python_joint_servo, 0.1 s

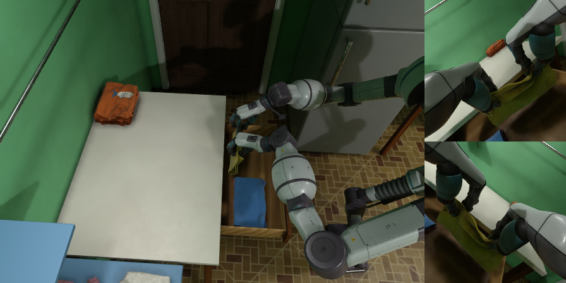R joints 41 37 -14 115 29 -60 15, 743 -259 812, 29 7 -95, 93 22 30, 0, tips 23 41 154, 33 57 153, 6 60 153. L joints 95 24 -90 106 13 -71 79, 743 -125 813, 28 -7 -96, -93 23 -29, 4, tips 21 -44 154, 28 -68 155, 6 -68 155. Torso joints 415. Base. Camera 819 664 1963, 3 -59 -81, -100 -7 1
right.servo_j([0.720, 0.641, -0.245, 1.999, 0.499, -1.040, 0.268])
right.gripper.move(0.000)
right.move_thumb(0.023, 0.041, 0.154)
right.move_index(0.033, 0.057, 0.153)
right.move_middle(0.006, 0.060, 0.153)
left.servo_j([1.654, 0.412, -1.568, 1.842, 0.234, -1.235, 1.387])
left.gripper.move(0.004)
left.move_thumb(0.021, -0.044, 0.154)
left.move_index(0.028, -0.068, 0.155)
left.move_middle(0.006, -0.068, 0.155)
torso.move(0.415)
base.move(0.000, 0.000, 0.000)

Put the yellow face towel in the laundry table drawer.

right.servo_j([0.704, 0.636, -0.248, 1.980, 0.490, -1.007, 0.260])
right.move_thumb(0.024, 0.072, 0.143)
right.move_index(0.028, 0.043, 0.146)
right.move_middle(0.006, 0.055, 0.150)
left.servo_j([1.640, 0.404, -1.582, 1.824, 0.203, -1.220, 1.404])
left.gripper.move(0.000)
left.move_thumb(0.025, -0.073, 0.142)
left.move_index(0.029, -0.050, 0.147)
left.move_middle(0.007, -0.058, 0.150)
